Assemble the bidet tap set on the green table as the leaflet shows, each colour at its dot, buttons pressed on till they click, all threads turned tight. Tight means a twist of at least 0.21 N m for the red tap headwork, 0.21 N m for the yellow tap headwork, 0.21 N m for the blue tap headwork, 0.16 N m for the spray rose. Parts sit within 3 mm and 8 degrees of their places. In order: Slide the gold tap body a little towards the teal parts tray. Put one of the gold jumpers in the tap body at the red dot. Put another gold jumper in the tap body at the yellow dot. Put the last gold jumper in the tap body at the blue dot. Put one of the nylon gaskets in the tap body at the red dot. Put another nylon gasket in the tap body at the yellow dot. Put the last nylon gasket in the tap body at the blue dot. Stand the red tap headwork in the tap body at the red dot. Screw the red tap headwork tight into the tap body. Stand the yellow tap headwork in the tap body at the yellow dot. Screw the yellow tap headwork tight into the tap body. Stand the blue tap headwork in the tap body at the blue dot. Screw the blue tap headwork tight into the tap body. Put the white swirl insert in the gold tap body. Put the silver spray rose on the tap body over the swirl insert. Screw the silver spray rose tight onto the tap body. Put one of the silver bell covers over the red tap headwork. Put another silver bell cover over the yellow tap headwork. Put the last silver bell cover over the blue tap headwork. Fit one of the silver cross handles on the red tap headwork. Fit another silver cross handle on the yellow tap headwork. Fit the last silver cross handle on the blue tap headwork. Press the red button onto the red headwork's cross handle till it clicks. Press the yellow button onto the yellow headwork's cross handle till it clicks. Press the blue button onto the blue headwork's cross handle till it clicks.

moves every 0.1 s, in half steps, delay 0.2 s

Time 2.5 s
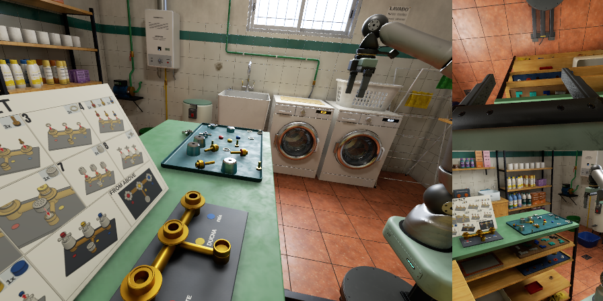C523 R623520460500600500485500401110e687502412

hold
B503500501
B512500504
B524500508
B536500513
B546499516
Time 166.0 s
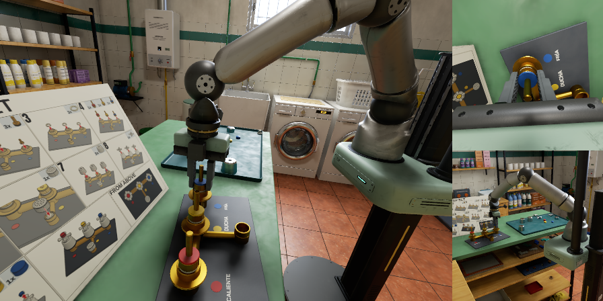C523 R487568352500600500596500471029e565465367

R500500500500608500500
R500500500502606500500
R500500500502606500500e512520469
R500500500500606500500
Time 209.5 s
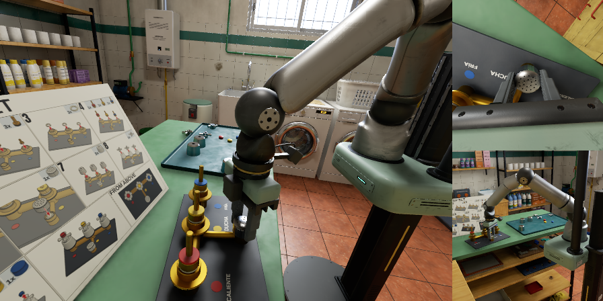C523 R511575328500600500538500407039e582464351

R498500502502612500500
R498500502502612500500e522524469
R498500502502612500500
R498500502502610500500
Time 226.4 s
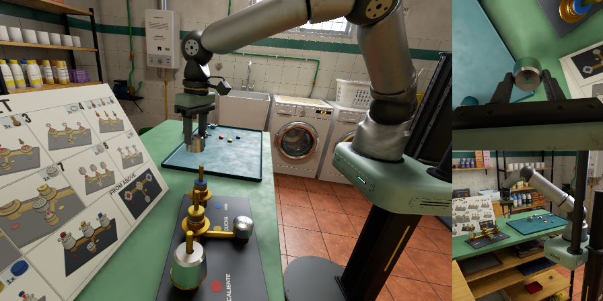C523 R480550379500600500448500415047e566463367

R518460376
R518468376e525514460
R520488376e518526456
R519512380
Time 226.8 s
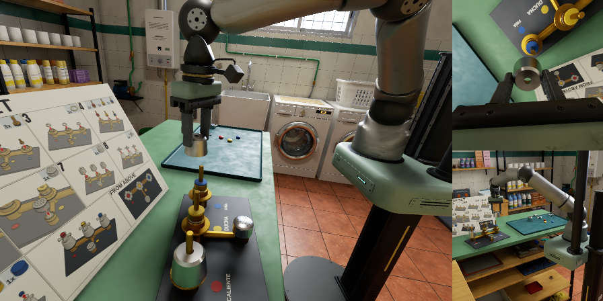C523 R484541352500600500448500415047e573464358

R513540412
R508558447
R503556475
R502542489
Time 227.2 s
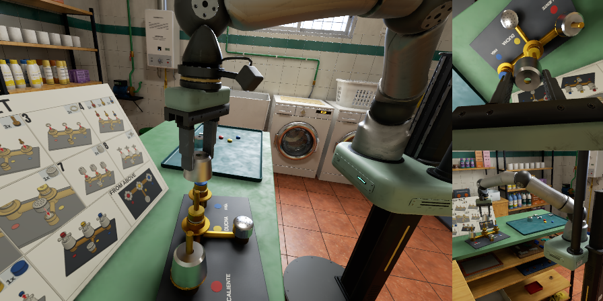C523 R488546329501600500448501415047e574472351

R500522498
hold
hold
hold
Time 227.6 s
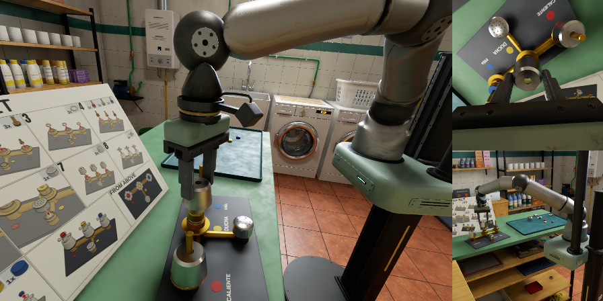C523 R488553327501600500448500415047e573474350

R498506502
R498512502
R500516502
R500516500
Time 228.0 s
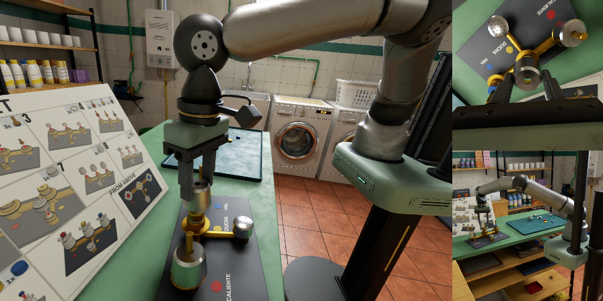C523 R488554327500600500448500415047e573474350

R500518500
R500522500
R500528500
R500532500
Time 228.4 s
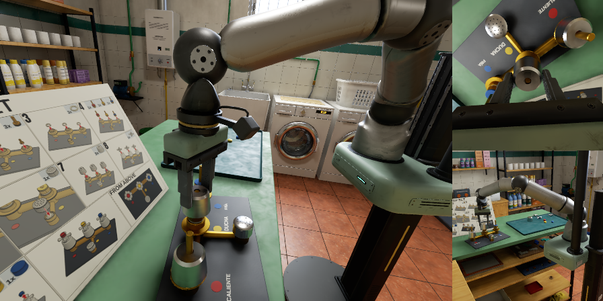C523 R488558327500600500448500415047e573475349

R500530500e498516490
R500524500
R502516500
R500508500
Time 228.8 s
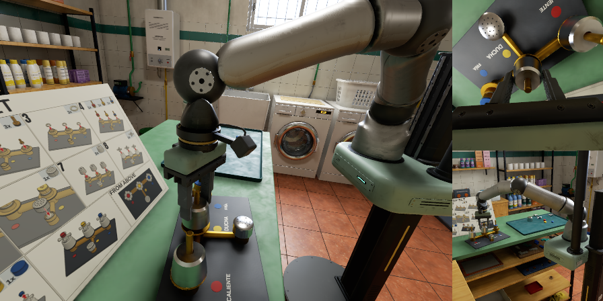C523 R488565327500600500448500415047e572479348

R500502500
hold
hold
R500502500500500500516
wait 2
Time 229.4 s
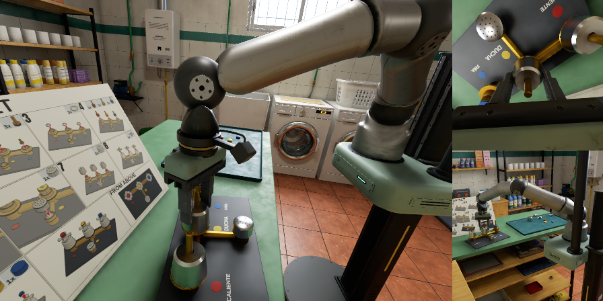C523 R488566327500600500448500415047e572479347

hold
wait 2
R500470500
R499436504
R498410523
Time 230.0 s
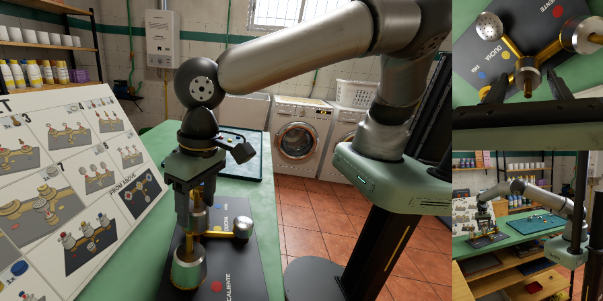C523 R488566327501600500448500415063e572478348

R495402548
R491418579e509450535
R490444604e503458536
R488476616
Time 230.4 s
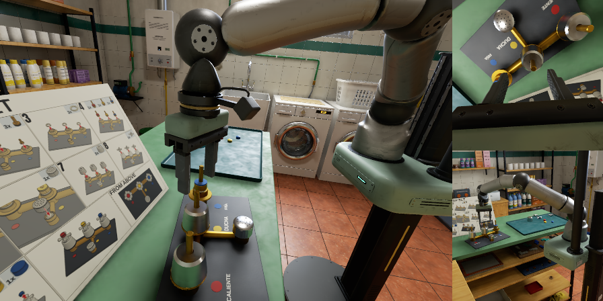C523 R487547335500600500448500415063e574468354

R488498623
R486514625
R488524623
R487530621e472498536
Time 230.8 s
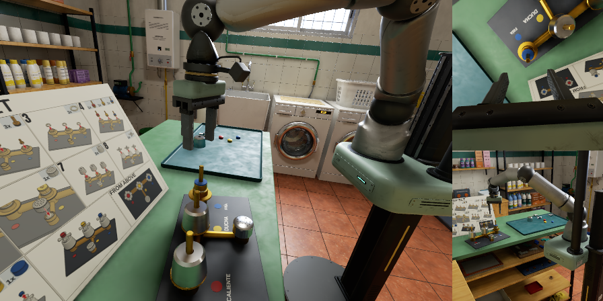C523 R485543361500600499448500415063e571461364

R487532621e469504537
R487532621e465506541
R488532623e464508546
R489532620e463512550
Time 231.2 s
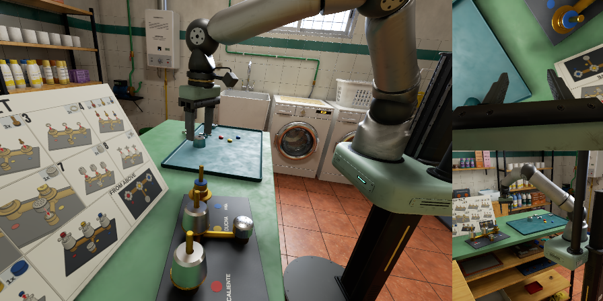C523 R482549388501600500448500415063e564461373

R489532620e462516554
R487532621e460520557
R487532621e459524559
R487532621e459528563
